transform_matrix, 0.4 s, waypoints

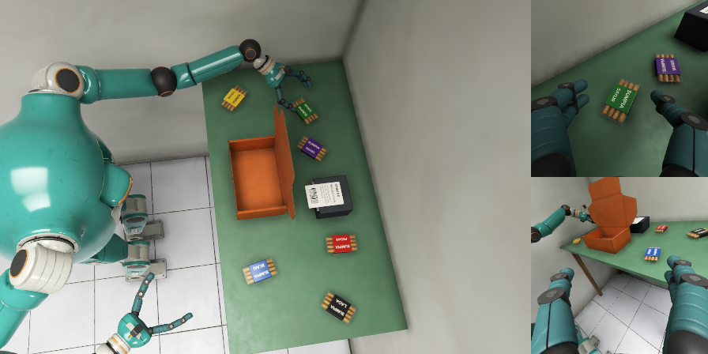R 261 -333 958, 76 61 -24, 59 -79 -17, 126, tips 0 -75 146, 12 74 147, -12 74 147. L 748 279 890, 69 -45 -57, -62 -78 -12, 88, tips 0 54 146, 12 -52 147, -12 -52 147. Base. Camera 450 -438 2116, 10 33 -94, 99 -16 5
right matrix: 0.293 0.586 0.755 0.261 0.012 -0.792 0.610 -0.333 0.956 -0.170 -0.240 0.958; gripper: 0.126; thumb: 0.000 -0.075 0.146; index: 0.012 0.074 0.147; middle: -0.012 0.074 0.147
left matrix: 0.387 -0.616 0.686 0.748 -0.436 -0.778 -0.452 0.279 0.812 -0.124 -0.570 0.890; gripper: 0.088; thumb: 0.000 0.054 0.146; index: 0.012 -0.052 0.147; middle: -0.012 -0.052 0.147
base: 0.000 0.000 0.000

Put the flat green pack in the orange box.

left matrix: 0.388 -0.615 0.686 0.772 -0.435 -0.779 -0.452 0.261 0.812 -0.123 -0.570 0.822; gripper: 0.084; thumb: 0.000 0.048 0.146; index: 0.012 -0.049 0.147; middle: -0.012 -0.049 0.147
